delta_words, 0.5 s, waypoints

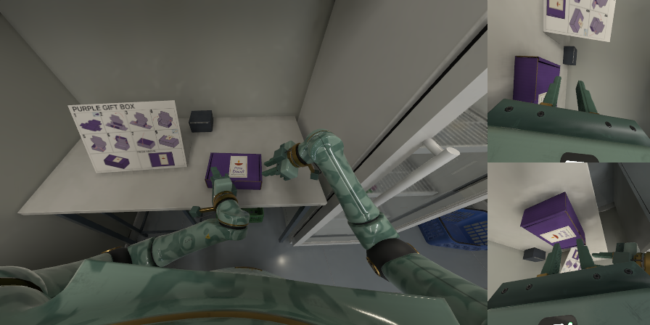R 82 462 338, -57 79 24, -25 11 -96, 30. L -104 473 321, -37 27 89, 13 -93 34, 30. Base. Head 5 52. Camera 1493, 0 78 62, 100 0 0

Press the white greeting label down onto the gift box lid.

R right 7 up 6 near 4 tipaway 0 L right 0 B500500500 E501500
